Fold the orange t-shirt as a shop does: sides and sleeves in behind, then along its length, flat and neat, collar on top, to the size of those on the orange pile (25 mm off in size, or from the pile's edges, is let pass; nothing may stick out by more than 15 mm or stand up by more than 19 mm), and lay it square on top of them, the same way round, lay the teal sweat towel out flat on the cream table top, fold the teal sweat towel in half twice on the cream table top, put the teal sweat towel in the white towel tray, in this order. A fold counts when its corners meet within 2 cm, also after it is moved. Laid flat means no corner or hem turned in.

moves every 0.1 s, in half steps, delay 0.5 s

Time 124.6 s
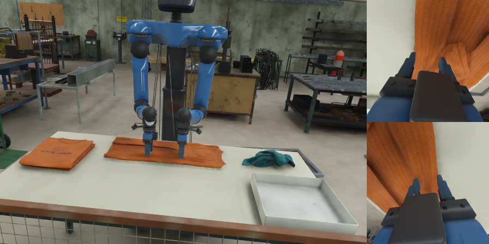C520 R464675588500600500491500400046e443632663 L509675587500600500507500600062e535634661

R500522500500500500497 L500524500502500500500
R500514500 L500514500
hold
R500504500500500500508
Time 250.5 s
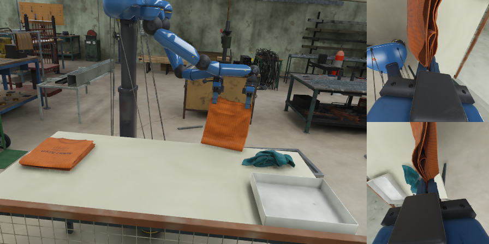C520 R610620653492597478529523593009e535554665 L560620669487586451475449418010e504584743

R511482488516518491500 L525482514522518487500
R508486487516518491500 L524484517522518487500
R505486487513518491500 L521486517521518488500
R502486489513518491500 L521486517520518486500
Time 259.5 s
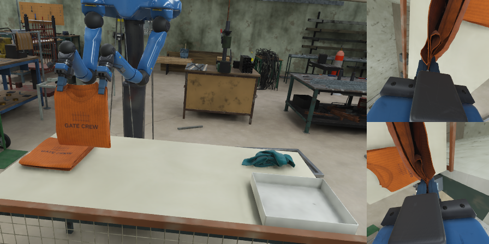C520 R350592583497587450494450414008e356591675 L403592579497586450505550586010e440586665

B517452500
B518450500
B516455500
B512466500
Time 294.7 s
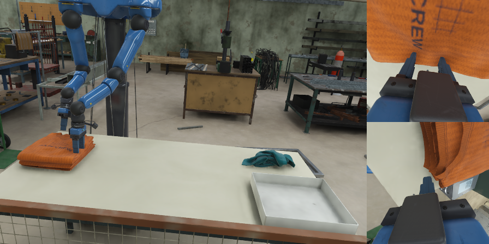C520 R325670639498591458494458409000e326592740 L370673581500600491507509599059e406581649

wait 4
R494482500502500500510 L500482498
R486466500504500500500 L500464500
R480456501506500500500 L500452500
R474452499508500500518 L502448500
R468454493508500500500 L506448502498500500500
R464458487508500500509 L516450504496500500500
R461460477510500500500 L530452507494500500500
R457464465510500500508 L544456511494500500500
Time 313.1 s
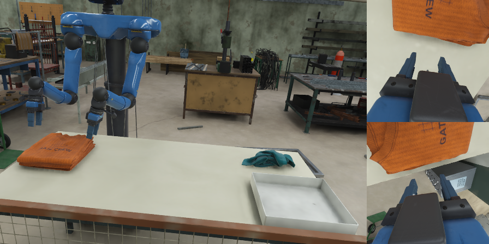C520 R305648600499597474494474404060e321629684 L389650579478597493506509599059e422621655

R515518526504500500490 L477512543494498490492
R515520526 L475514545494498490500
R515522528502500500492 L475516547494498490492
R515522526502500500500 L477520545494498490500
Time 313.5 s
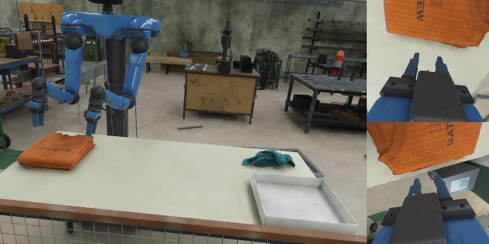C520 R307651605499597476494476403033e323630690 L384651587483598489505512599038e420624663

R517524523502500500496 L477522545496500490492
R517528523 L477522543496500492500
R515528522 L477522541496498494496
R513528520 L475526543
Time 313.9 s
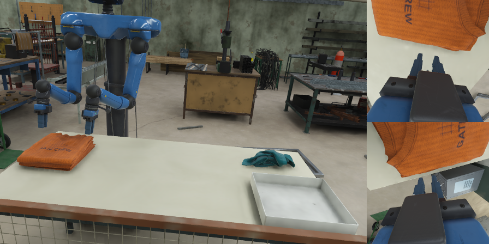C520 R310655611499597478494478403015e325631696 L379653597491598484506517598022e420627672

R512528516500500500492 L475530543500500500493
R508528512 L481534537
R504528508 L487534526
R502526504 L492534516
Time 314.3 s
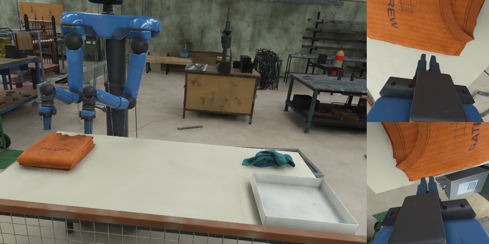C520 R314661616499598479494479402008e326631704 L374658606498598480506520598007e420629679

R500524502 L496534508500500500500
R500522502 L500532504
R500518500 L500528502
R500510502 L500516500
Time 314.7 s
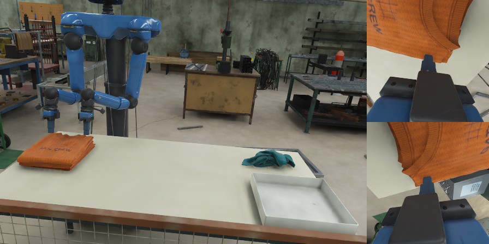C520 R316667619498598479494479402000e326631708 L370664614499598479506521598000e422630683

hold
R500500500
hold
hold
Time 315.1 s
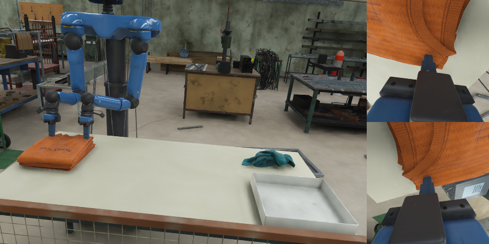C520 R316672620499598479494479402000e327631710 L368672617499598479506521598000e423630685

L502500502
L502500504
R500500502 L502500506
R500500504 L500500506
R500498504 L500500506
R500498504 L502498506
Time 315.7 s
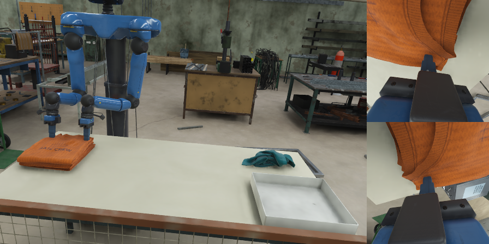C520 R316674620499598479494479402000e327631710 L368674617499598479506521598000e424630686

R500500504 L502498506
L502500506
R500500502
hold
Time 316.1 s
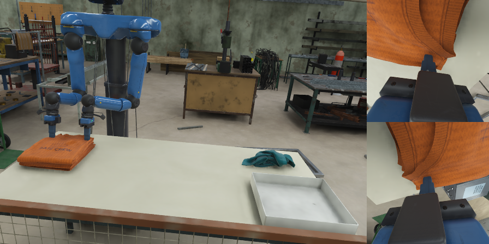C520 R316674620499598479494479402000e327631711 L369674618499598479506521598000e424630686

hold
hold
hold
hold
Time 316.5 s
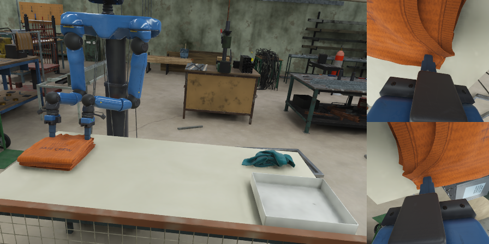C520 R316674621499598479494479402000e327631711 L369674619499598479506521598000e425631687

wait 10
L500502502
R500500502
R500500504 L500502504
L502502506
R498500504 L502500508
L502500508
R500500502 L502500508
L502500506
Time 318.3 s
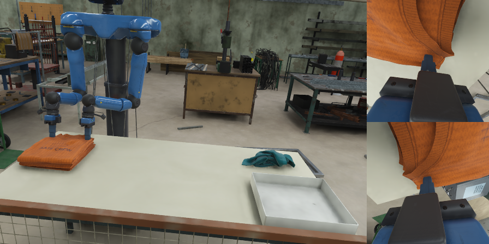C520 R316674621499598479494479402000e327631711 L369674619499598479506521598000e425631687

R500500502 L500500504
L500500502
hold
hold
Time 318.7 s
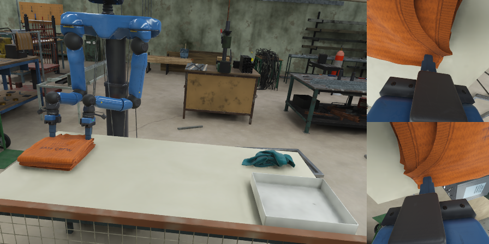C520 R316674622499598479494479402000e327631712 L370674620499598479506521598000e426631688

hold
hold
hold
hold
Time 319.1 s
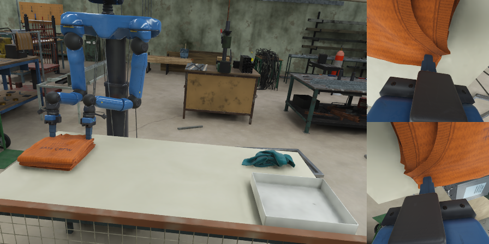C520 R316674622499598479494479402000e327631712 L370674621499598479506521598000e426631689

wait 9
R500488500 L500484500
R500474500 L500468500500500500510
R500464500 L500460500500500500506
R500462500500500500515 L502458500500500500517
R496460496 L508458496498500500500
R490460492498500500530 L516458490498500500529
R480460487 L525460481498500500500
R471462483498500500540 L535464475498500500519
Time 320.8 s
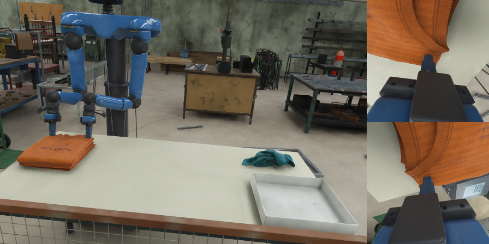C520 R316670622499598479494479402000e327631711 L370670621499598479506521598000e426631688

R467468479498500500527 L543470471498500498500
R467474477498500500521 L545476469498500498508
R467478477 L541482471498500500500
R471484483 L535488475498500500500
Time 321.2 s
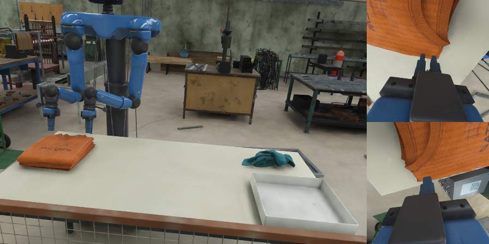C520 R314661621499597478494478403007e327631707 L372660620499598478506522597030e425631687

R484492491 L522494485
hold
R500500500498500500500
hold
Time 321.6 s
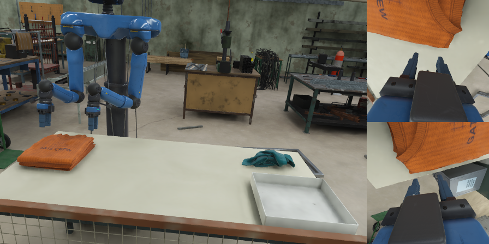C520 R307655616499597476494476403050e325631699 L382654613499597477506523597050e426630685

hold
L496502514498506500493
L493504530498512500482
L491510540498518500500
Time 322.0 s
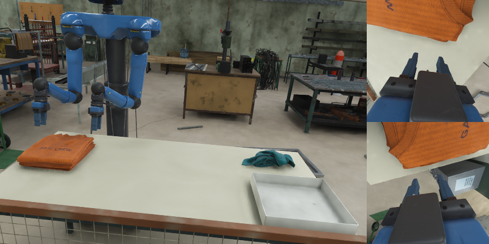C520 R304653614499597476494476403050e324631698 L385653611499597476506524597050e426630685

R500498502 L489514544498522500470
L483524545498524500500
L481530541498524502470
L479534535498526502500
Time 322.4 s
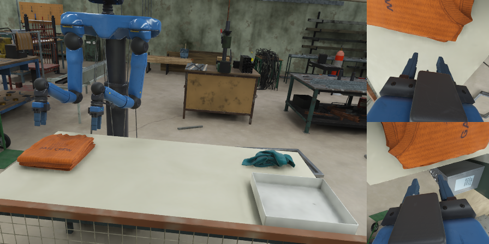C520 R304653614499597476494476403050e324631698 L385654613498597475509525596050e427631688

L477538527498524502496
L479540519500516500500
L480542515500510500495
L482540509
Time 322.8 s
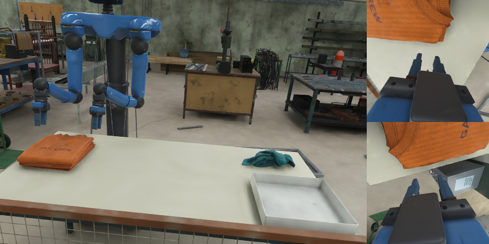C520 R304653614499597476494476403050e324631698 L382658622494596474525526593018e433631695

L484536504
L490526500
L496518498
L498516498
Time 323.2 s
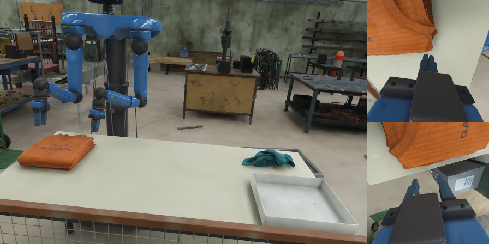C520 R304653614499597476494476403050e324631698 L377666627490596475538527588000e436631699

L498518496
L498520496
L498518496
L500516496
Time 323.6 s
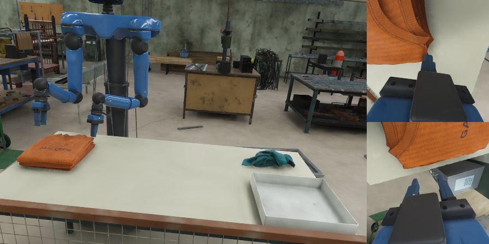C520 R304653614499597476494476403050e324631698 L374673628489596475539527588000e436631699

L500512496
L500508498
hold
hold
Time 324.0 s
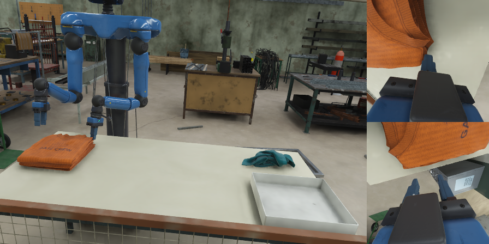C520 R304653614499597476494476403050e324631698 L374678627489596475539527588000e436631698

hold
hold
hold
L506496514
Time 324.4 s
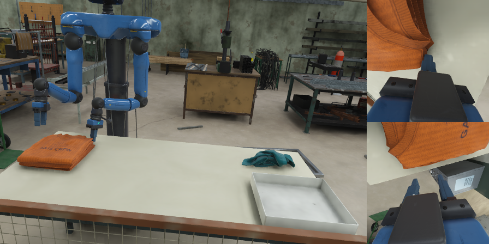C520 R304653614499597476494476403050e324631698 L374680627489596475539528588000e436631698

L511492526
L511478526
L509462520500500500510
L508454510500494500507
L510452502502486500513
L514452494502482500500
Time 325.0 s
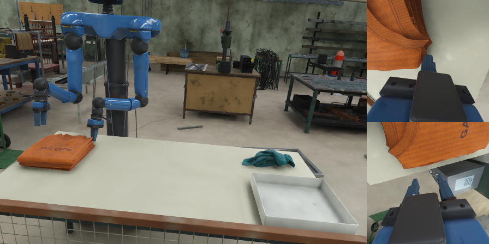C520 R304653614499597476494476403050e324631698 L375679630489596475539527588000e438631700

L518454489502478498510
L519458483502476498500
L521462477502476500506
L523470473504478500500
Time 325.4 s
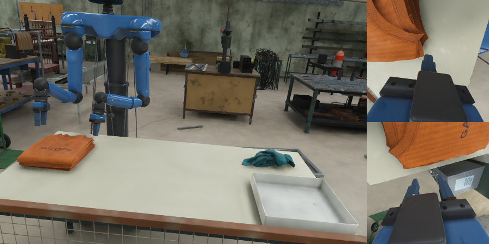C520 R304653614499597476494476403050e324631698 L377670632490596475535527590010e439631701

L523474471502482498504
L521480471502484498500
L517486473502486500500
L510494486
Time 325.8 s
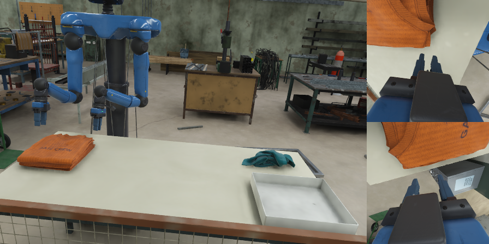C520 R304653614499597476494476403050e324631698 L381661629494597475521526594026e436631699

hold
hold
hold
hold
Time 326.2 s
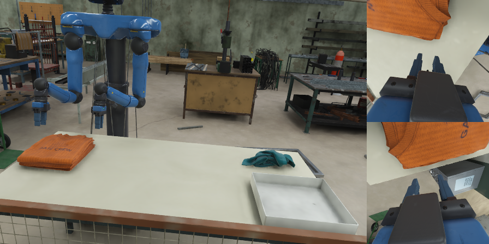C520 R304653614499597476494476403050e324631698 L386656622498597476507524597030e432631694

R502502502502506496500 L498502500502494504500
R504504506502510490500 L496502502504490508500
R504504508502512488500 L494502504506488510500
R504506510504514486497 L492504504508486510500
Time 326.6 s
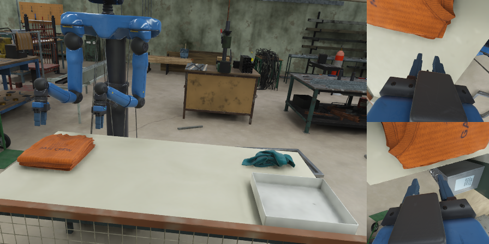C520 R304653614499597476494476403050e324631698 L386656622499597476506524597030e432631694

R508506510504516484500 L492506504510486512500
R508506508504516484500 L492506504510484514500
R506506508504518484500 L492504506510482514500
R506506510503520482500 L492504506510482514500
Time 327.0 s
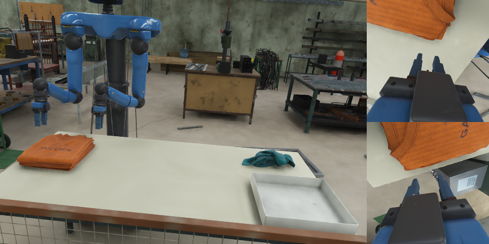C520 R305654615503597477486477404050e324631698 L385656623495598479499521598030e432631694

R508508512503520480500 L492506506510482514500
R510508512503520480497 L490506506510480516500
R508506512503522480500 L488506506513478518500
R508506512503522478500 L488506506513478518500
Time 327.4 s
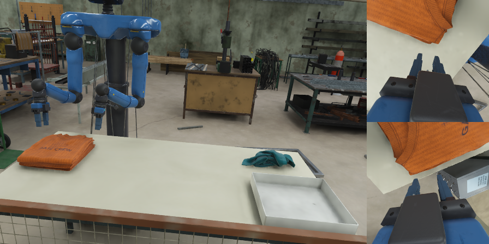C520 R306655617512597478471482406047e324631698 L384657623488598485485513598030e431631693

R510508512503524476500 L490506506513478518500
R510508512503524476496 L488506506515478520500
R510508512505524476500 L488506506515476520500
R510508512505526476500 L488508506515476520500
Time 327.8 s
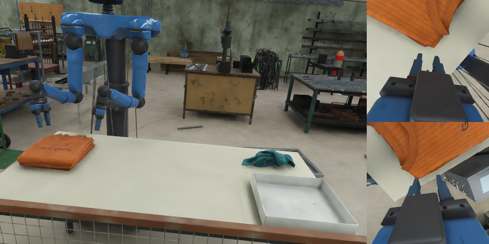C520 R308657620523595478454490411044e324631700 L381659625478597491469501595030e432631694

R510508512507526476500 L486508506515476520500
R510508514511524476500 L488506506515474520500
R508506516513524476500 L488506508517474519500
R508506516513524478496 L488506508519476519500
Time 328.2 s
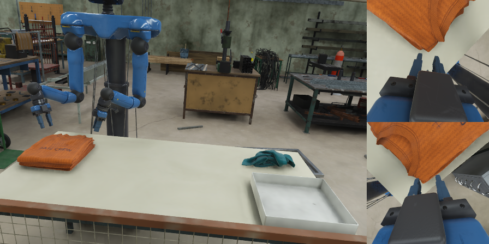C520 R310659622536590475438503421040e326631703 L379660626466594497454486588030e433631695

R508504516515524478500 L488504508519476519500
R509504518515524476495 L490502508517476519500
R509504518513524476500 L490502510517478517500
R508504516513524476500 L490502508519478517500
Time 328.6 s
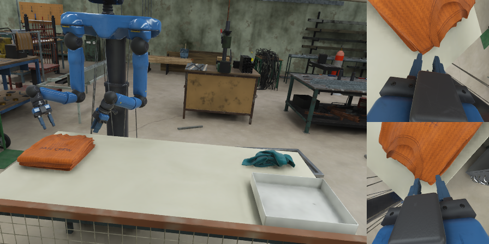C520 R313660625547584474427521436040e327631705 L376662628452588500441468575030e435631699

R508504514513522478500 L490502508519476517500
R506504514513522478497 L492504508517478517500
R506504514513522478500 L492504506517478517500
R508506512513520480500 L490504506517478517500
